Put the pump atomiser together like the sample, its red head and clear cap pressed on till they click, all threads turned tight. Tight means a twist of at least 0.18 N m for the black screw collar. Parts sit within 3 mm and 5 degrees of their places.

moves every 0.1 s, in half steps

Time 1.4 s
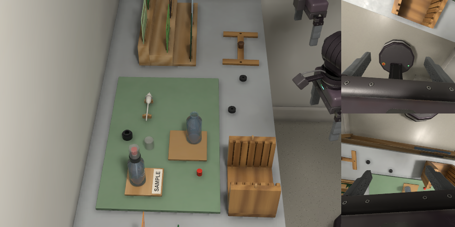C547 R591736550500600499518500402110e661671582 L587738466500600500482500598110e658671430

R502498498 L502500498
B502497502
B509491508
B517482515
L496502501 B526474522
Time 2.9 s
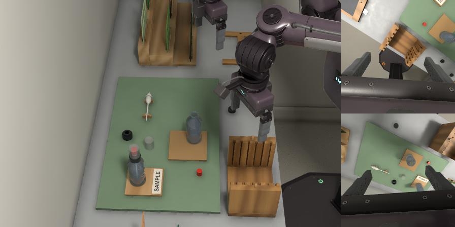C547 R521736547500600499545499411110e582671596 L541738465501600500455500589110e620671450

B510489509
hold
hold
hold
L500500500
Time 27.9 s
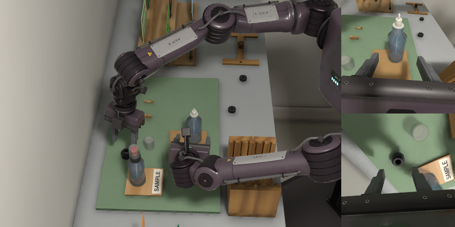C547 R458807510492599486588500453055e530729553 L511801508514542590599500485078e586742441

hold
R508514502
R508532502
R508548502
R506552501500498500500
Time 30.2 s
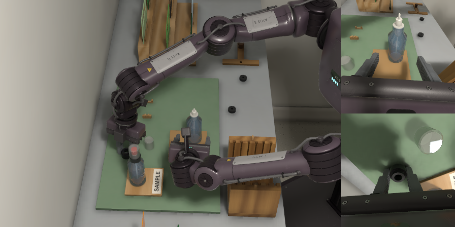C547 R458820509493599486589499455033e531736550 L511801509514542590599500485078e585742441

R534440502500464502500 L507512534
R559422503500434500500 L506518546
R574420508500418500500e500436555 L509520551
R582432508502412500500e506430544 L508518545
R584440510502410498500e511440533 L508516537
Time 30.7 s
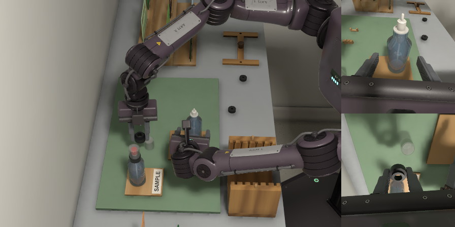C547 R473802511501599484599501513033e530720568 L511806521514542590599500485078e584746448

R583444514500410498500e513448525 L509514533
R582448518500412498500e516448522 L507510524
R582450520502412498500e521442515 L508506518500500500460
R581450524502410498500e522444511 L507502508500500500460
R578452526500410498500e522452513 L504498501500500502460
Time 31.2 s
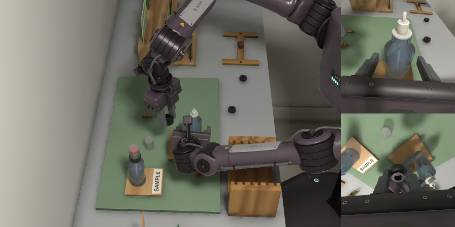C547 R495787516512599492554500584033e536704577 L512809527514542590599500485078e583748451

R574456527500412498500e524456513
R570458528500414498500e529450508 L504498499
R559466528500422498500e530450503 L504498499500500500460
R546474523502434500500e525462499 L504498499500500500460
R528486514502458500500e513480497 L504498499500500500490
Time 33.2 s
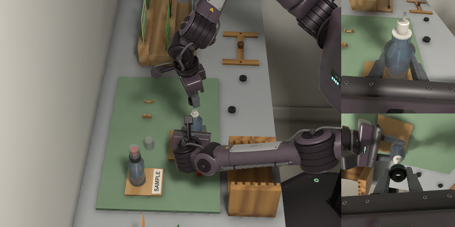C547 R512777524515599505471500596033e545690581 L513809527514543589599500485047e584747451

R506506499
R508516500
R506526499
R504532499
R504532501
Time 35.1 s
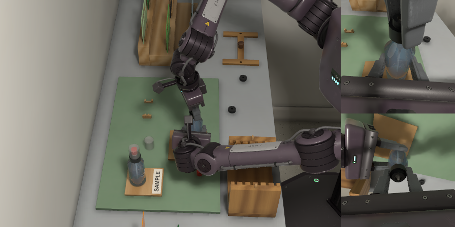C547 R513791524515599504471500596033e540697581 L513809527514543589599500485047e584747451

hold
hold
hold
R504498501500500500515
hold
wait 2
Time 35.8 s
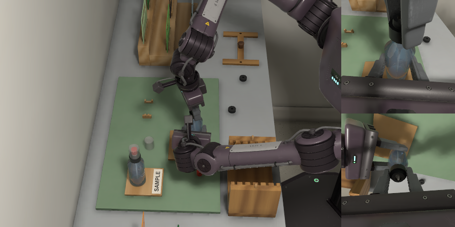C547 R513791524515599505471500596040e540697581 L513809527514543589599500485047e584747451

hold
hold
R502500498500496502500
R502500500500486502500
R502500502500470502500
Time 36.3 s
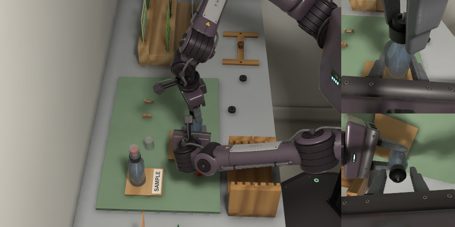C547 R513792524514599505464500593048e540697581 L513809527514543589599500485047e584747451

R502500500499446504500
R502498500497426505500e500496490
R502498500495418505500
R502498500495418505500
R502498498495418505500e499504506
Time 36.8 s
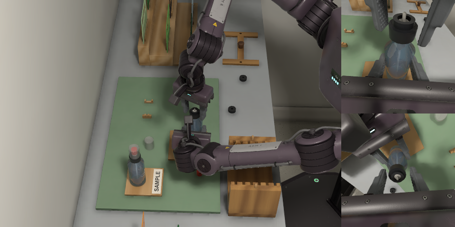C547 R512792524504600508411500546048e542694580 L513809527514543589599500485047e584747451

R502498498493418503500
R502498500494416501500e496514518
R502498498494416501500
R502498498494418499500e497514516
R504498499494420499500
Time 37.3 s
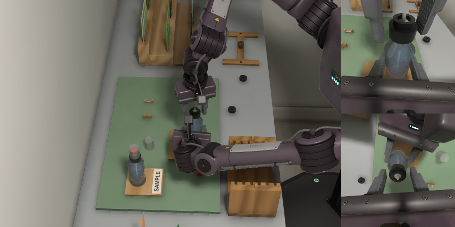C547 R512792524499600503405500468048e542697586 L513809527514543589599500485047e584747451

R504498499494430499500
R504498499497446497500
R505498497498466498500
R502498498500484500500
R502498500500494500500
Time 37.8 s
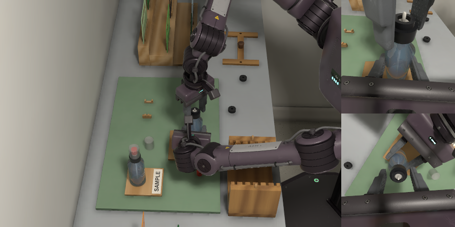C547 R512792524500600500423500436048e543697588 L513809527514543589599500485047e584747451

hold
hold
R502498498500500500460
R502498498500500500460
R504498499500500500460
hold
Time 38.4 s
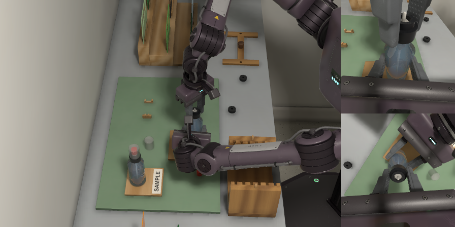C547 R512792524500600500424500436033e543697588 L513809527514543589599500485047e584747451

R502498500500502500466
hold
hold
hold
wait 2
R504500499502532502500
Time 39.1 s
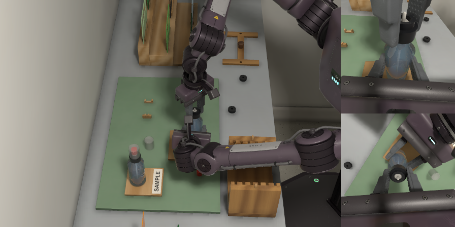C547 R512792524500600500421500439033e542697588 L513809527514543589599500485047e584747451

R504502499502568502500
R502502498500590500500
R502502500500604500500
R502502500500608500500
R504502501500608502500e492516500
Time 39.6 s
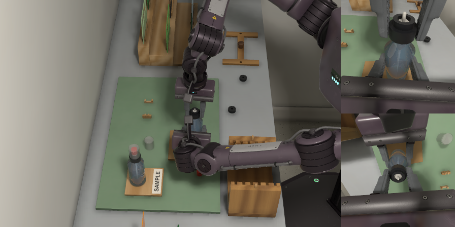C547 R512792523500600500404500526033e540702589 L513809527514543589599500485047e584747451

R504502501500610502500
R502502500500610500500
R502502498500608500500
R502502498502610500500e493514496
R502502500502610500500e499498494
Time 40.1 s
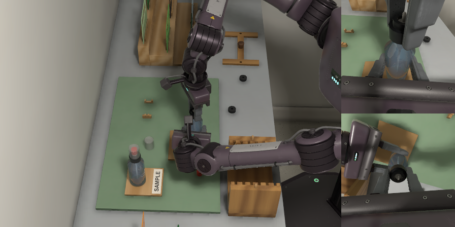C547 R512792523501600500476500597033e539706590 L513809527514542589599500485047e584747451

R502500500500608502500e501492494
R502500500500608502500
R502500500502610500500e497500493
R504502501502610500500e500494492
R504500499500608500500
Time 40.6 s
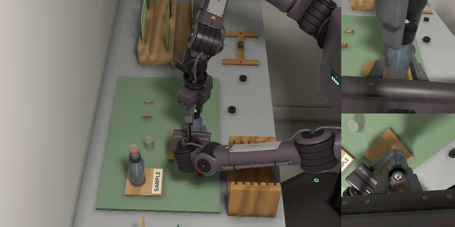C547 R512792523500600500572500570033e539705590 L513809527514543589599500485047e584747451

R502500498500608500500e495506495
R502500500500608500500e500494492
R502500500500610500500
R504500501500610500500e495508495
R504500501500608500500e500494492
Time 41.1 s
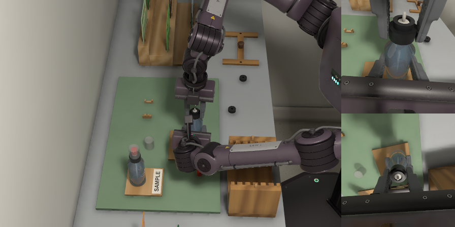C547 R512792524500600500596500473033e539705591 L513809527514543589599500485047e583747451

R504500501500610500500
R504500499500610500500e495508495
R502500498500606500500
R502500498500596500500
R502498500500578500511
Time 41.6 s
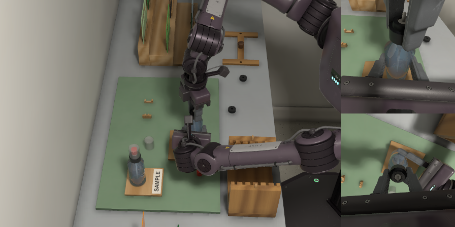C547 R512793523500600500538500408033e538707591 L513809527514543589599500485047e584747451

R504498501500546500500
hold
hold
R502498498
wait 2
R502498498500468500500e502490492
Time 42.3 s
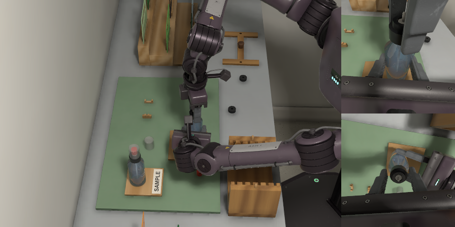C547 R512793524500600500519500402044e538708591 L513809527514543589599500485047e584747451

R502498498500432500500
R502498498500412500500
R504498499500400500500e502486490
R502498500500396502500
R502498500500394502500
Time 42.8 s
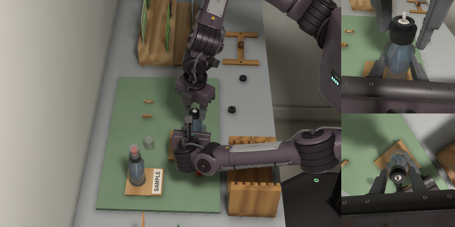C547 R512793524500600500580500440044e539704590 L513809527514543589599500485047e584747450

R504498501500394500500e503486488
R502496498502394500500
R502498498500394500500
R504498499500394500500e504484491
R504498501500394502500
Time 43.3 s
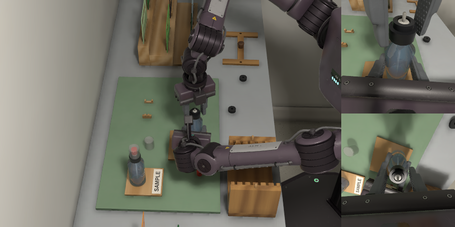C547 R512793523500600500589500546044e541700589 L513809527514543589599500485047e584747451

R502498500500396502500
R502498498500396500500
R502498498500394500500e498500491
R502498498500394500500
R502498500500394500500e495508497
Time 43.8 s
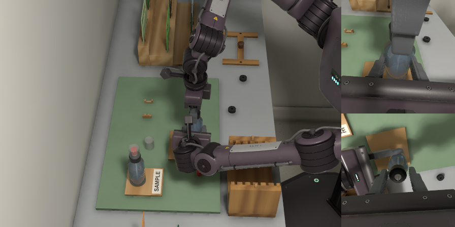C547 R512793524500600500508500600044e542698588 L513809527514543589599500485047e584747451

R502498500500394502500
R504500501500394502500e497502495
R504498499500394500500e497502493
R502498498500394500500
R502498498500394500500e497504495
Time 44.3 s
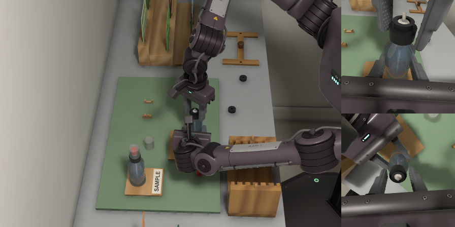C547 R512793524500600500419500558044e542699588 L513809527514543589599500485047e584747451

R504496499500394500500
R504498501500396500500
R502498500500394502500e495504495
R502498498500394502500
R502498500500398500500
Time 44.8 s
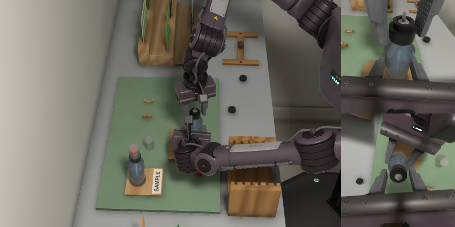C547 R512793524500600500408500461044e542699589 L513809527514543589599500485047e584747451

R502498498502406500500e495504493
R504498499502422500460
R504500501500456500460
R502498500500486500460
R502498500500498500462
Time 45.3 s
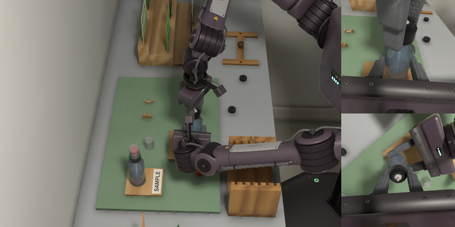C547 R512793524500600500443500418033e542698588 L513809527514543589599500485047e584747451

hold
hold
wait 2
R504498499500534500500
R504498499500568500500
R502498500500588500500
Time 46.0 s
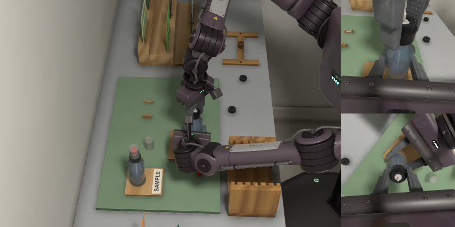C547 R512793524500600500424500435033e541700589 L513809527514543589599500484047e584747451

R502498500500600500500
R502498500500606500500
R504498499500606500500
R504498499500606500500e495512497
R504498499500606500500
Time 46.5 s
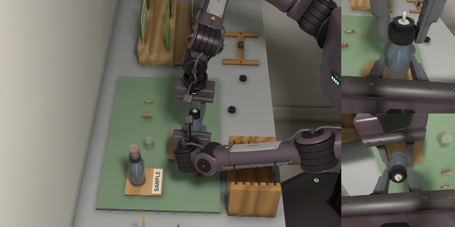C547 R512793524500600500404500528033e539705590 L513809527514543589599500485047e584747451

R502498498500606500500e495508497
R502498500500606500500e499494494
R504498501500606500500
R504498501500606500500
R502498498500604500500e498500491
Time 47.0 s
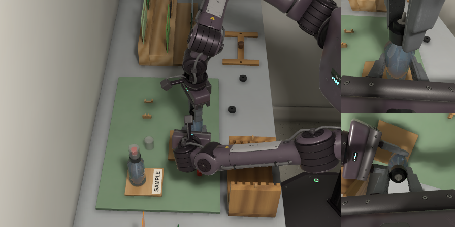C547 R513793524500600500474500597033e539706591 L513809527514543589599500485047e584747451

R502498498502606500500e502488492
R504498499502606500500
R504498501500606502500e497506497
R502498500500606500500e501494494
R502498500500606500500
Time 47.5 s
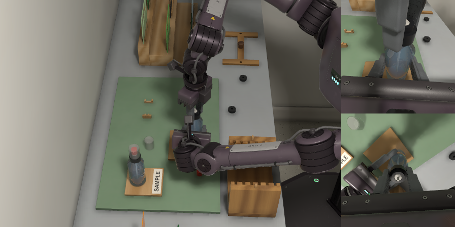C547 R512793524500600500569500573033e539705590 L513809527514543589599500485047e584747451

R502498498502606500500e495508497
R502498500502606500500e498496491
R502498500502606500500e500492492
R504498501500606500500
R504498501500606500500e497506497
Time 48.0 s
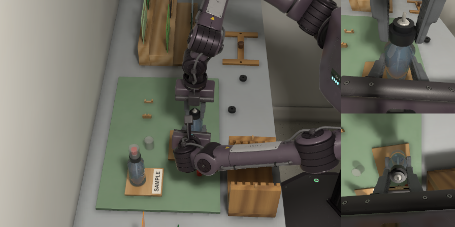C547 R512793523500600500598500479033e539706591 L513809527514543589599500485047e584747451

R502498500502606500500e500492492
R502498498502606500500
R504498499500604500500e497506497
R504498501500594500500
R504498501500576500511
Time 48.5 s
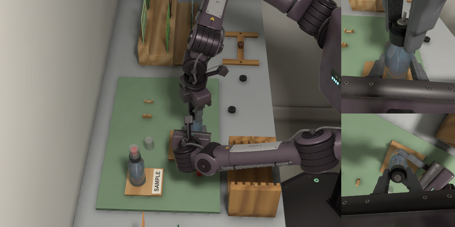C547 R512793523500600500537500407033e539706591 L513809527514543589599500485047e584747451

R502498500500544500500
hold
R504498499502502500500
R504498499
hold
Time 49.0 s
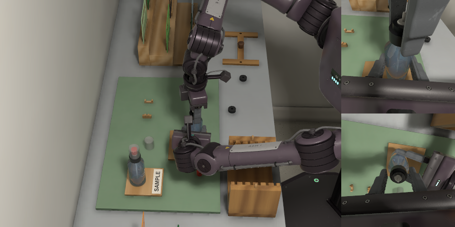C547 R512793524500600500518500402044e538707591 L513809527514543589599500485047e584747451

hold
R502498500500468500500
R502498498500432500500
R502498498500412500500e504486493
R504498499500400500500
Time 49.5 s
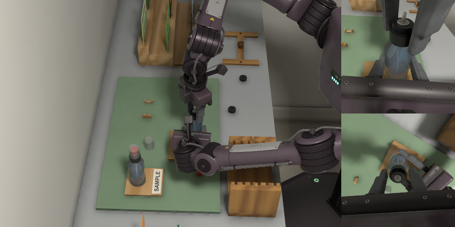C547 R512793524500600500550500414044e539706590 L513809527514543589599500485047e584747451

R504498499500396500500
R502498500500394500500e504484493
R502498500500394500500
R502498498500394500500
R504498499500394500500e504486491
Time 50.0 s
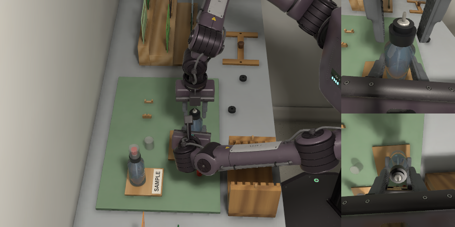C547 R512793524500600500600500507044e540702589 L513809527514543589599500485047e584747451

R502498500500394500500
R502498498500394502500
R502498498500394502500
R504498501500394500500
R504498501500394500500
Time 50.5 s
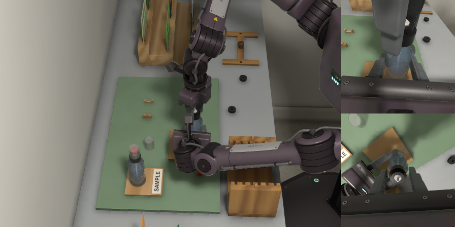C547 R512793524500600500546500589044e542699588 L513809527514543589599500485047e584747450

R502498498500396500500e495508497
R502498498500396500500
R502498500500394500500
R502496498500394502500e495506497
R504498499500394502500
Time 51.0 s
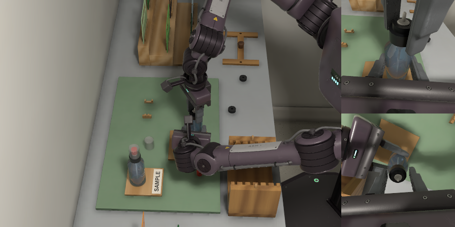C547 R512793523500600500449500586044e541699588 L513809527514543589599500485047e584747451

R504500501500394500500
R502498500502394500500e497502493
R502496498500394500500
R502498498500394500500e497504495
R502498498500396500500
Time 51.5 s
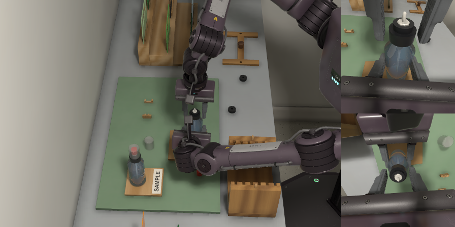C547 R512793523500600500400500501044e541699588 L513809527514543589599500485047e584747450

R504498501500394500500
R504498501500396500500e495508497
R502498498500406500500
R502500500500424500460
R502498498500456500460
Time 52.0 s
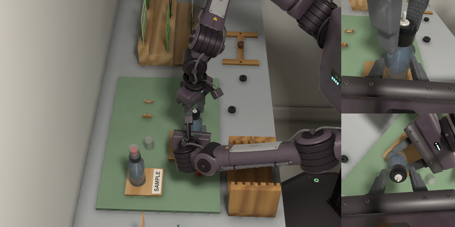C547 R512793524500600500438500422044e541699588 L513809527514543589599500485047e584747451

R504498499500486500460
hold
R502498500500500500466
hold
hold
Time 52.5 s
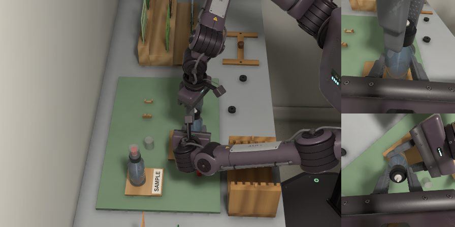C547 R512793524501600500443500418033e541699588 L513809527514543589599500485047e584747451

hold
R504498499502534502500
R504498501502568502500
R502498500500588500500
R502498500500600500500
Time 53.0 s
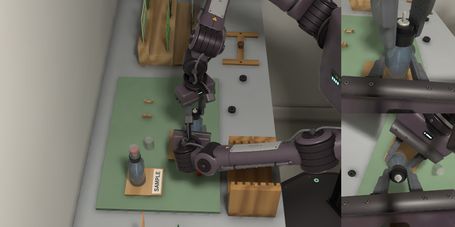C547 R512793524500600500409500459033e540701589 L513809527514543589599500485047e584747451

R502498500500604500500
R504500499500606500500e494512499
R504498499500606500500
R504498499500606500500
R502498500500606500500
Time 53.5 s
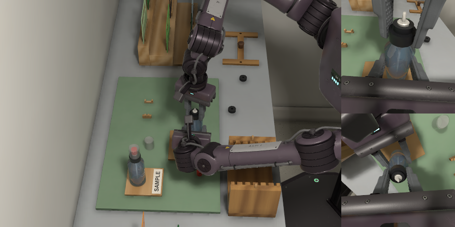C547 R512793523500600500417500556033e539705590 L513809527514543589599500485047e583747450

R502498500500606500500e497500493
R502498500502606500500e500490490
R504498499502606500500
R504498499502606502500e497504497
R502498500500606502500e500494492
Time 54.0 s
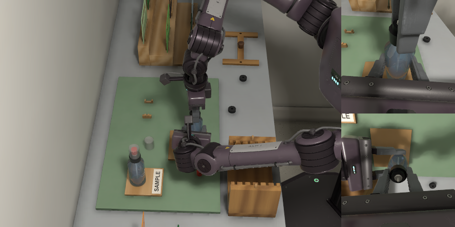C547 R512794523500600500504500600033e539706591 L513809527514543589599500485047e584747450

R502498500500606500500
R504498501500606500500e495508495
R502498500502606500500e498498491
R502498500502606500500e498496489
R504498499500606500500
